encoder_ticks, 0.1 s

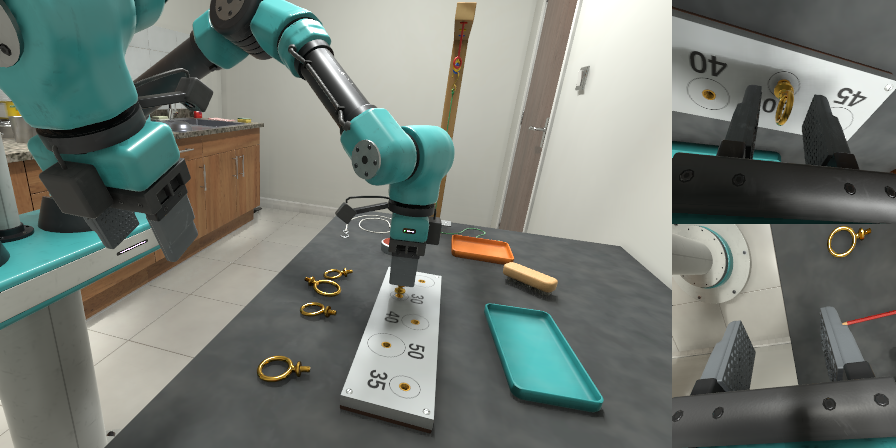R joints -5 22 114 4 45 -87, 520 -225 197, 0 39 -92, 100 0 -1, 57. L joints -17 59 77 -25 53 39, 739 70 65, 0 0 -100, -10 100 0, 38. Camera 773 -498 331, -24 91 -33, 96 28 6
1992,2294,3340,2092,2559,1053,57,1860,2715,2921,1769,2652,2486,38

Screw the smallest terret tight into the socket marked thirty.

1992,2294,3340,2092,2559,1053,57,1860,2716,2920,1770,2654,2783,38
